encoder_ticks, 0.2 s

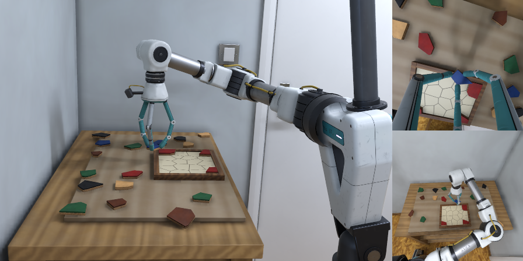R joints 107 73 -78 95 -87 108 -51, 518 -404 76, 0 -1 -100, -27 -96 1, 32, tips 0 -21 200, 20 12 199, -20 12 200. Torso joints 212. Base. Camera 546 935 476, -12 -96 -25, -99 11 4
3269,2876,1155,3132,1058,3275,1464,32,0,-21,200,20,12,199,-20,12,200,212,0,0,2048

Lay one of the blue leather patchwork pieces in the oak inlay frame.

3281,2842,1140,3221,1100,3263,1394,18,0,-18,198,14,9,198,-15,8,198,212,0,0,2048
